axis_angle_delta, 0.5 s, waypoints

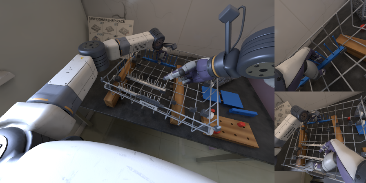R 415 -19 259, -14 81 -57, 84 -20 -50, 27, tips 16 18 125, 15 76 126, 7 43 74, -10 40 66, -21 39 60. L 743 25 97, -2 -1 -100, -94 33 1, 25, tips 15 -26 124, 21 -67 125, 3 -66 125, -13 -65 122, -28 -64 110. Base. Camera 122 21 509, 59 17 -79, 28 -96 0

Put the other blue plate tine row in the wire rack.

right position: 0.0 0.0 0.0; rotation: 0.56 0.82 0.12 0.3; gripper: 2.7; thumb: 0.0 0.0 0.0; index: 0.0 0.1 0.0; middle: 0.0 0.0 0.0; ring: 0.0 0.1 -0.1; little: 0.0 0.0 0.0
left position: 0.0 0.0 1.8; rotation: 0.05 0.96 0.27 0.2; gripper: 2.3; thumb: 0.0 -0.2 0.0; index: 0.1 0.2 0.0; middle: 0.1 0.0 0.0; ring: 0.0 -0.1 0.0; little: 0.1 -0.4 0.0
base: 0.0 -0.1 0.0
